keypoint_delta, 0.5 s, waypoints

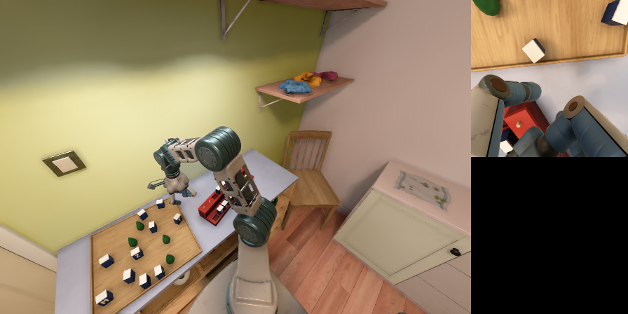R -264 632 481, 1 100 1, 25 -1 97, 32, tips 0 -27 158, -23 0 98, 0 24 158, -21 0 125. Base. Camera 1575, 0 62 78, 100 0 0

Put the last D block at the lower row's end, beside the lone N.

R389514428464499517532500478t500500500i500500500m500501500r500500500 B500500500
